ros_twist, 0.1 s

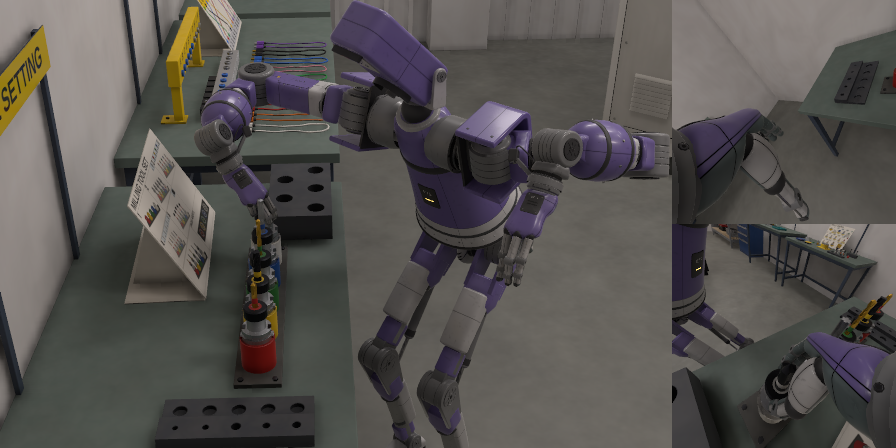R 326 -284 156, -37 -9 -92, 21 96 -18, 44, tips 15 17 124, 24 75 125, 6 76 125, -11 43 56. L 335 429 322, 0 0 -100, -99 -17 0, 96, tips 15 12 123, 21 -106 124, 4 -106 125, -13 -107 122. Base. Camera 1569 1148 1217, -62 -60 -50, -69 73 -1

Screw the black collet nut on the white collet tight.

right_twist: {linear: {x: 0.005, y: -0.003, z: 0.001}, angular: {x: -0.04, y: -0.02, z: -1.75}}
right_gripper: {position: 0.029}
right_thumb: {thumb_x: 0.000, thumb_y: 0.000, thumb_z: 0.000}
right_index: {index_x: 0.000, index_y: 0.000, index_z: 0.000}
right_middle: {middle_x: 0.000, middle_y: 0.000, middle_z: 0.000}
right_ring: {ring_x: 0.000, ring_y: 0.000, ring_z: 0.000}
left_twist: {linear: {x: 0.000, y: 0.000, z: 0.000}, angular: {x: 0.00, y: 0.00, z: 0.00}}
left_gripper: {position: 0.096}
left_thumb: {thumb_x: 0.000, thumb_y: 0.000, thumb_z: 0.000}
left_index: {index_x: 0.000, index_y: 0.000, index_z: 0.000}
left_middle: {middle_x: 0.000, middle_y: 0.000, middle_z: 0.000}
left_ring: {ring_x: 0.000, ring_y: 0.000, ring_z: 0.000}
cmd_vel: {linear: {x: 0.000, y: 0.000}, angular: {z: 0.00}}
